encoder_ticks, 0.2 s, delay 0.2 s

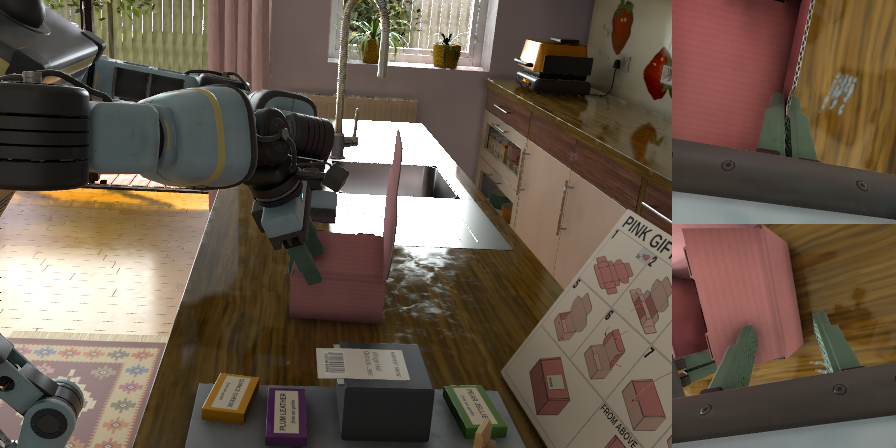R joints 134 49 -106 109 81 -55 71, 580 -185 890, 41 27 -87, -5 -95 -31, 53. L joints 113 11 -86 75 93 -70 -33, 559 -60 830, -3 -39 -92, -100 9 -1, 2. Torso joints 342. Base. Camera 542 -1144 1270, 6 95 -32, 100 -5 7
3570,2605,842,3287,2970,1418,2852,53,3333,2168,1069,2900,3106,1247,1667,2,342,0,0,2048

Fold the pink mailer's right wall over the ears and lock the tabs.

3534,2504,855,3145,3125,1339,2747,47,3326,2163,1065,2891,3108,1245,1658,0,342,0,0,2048
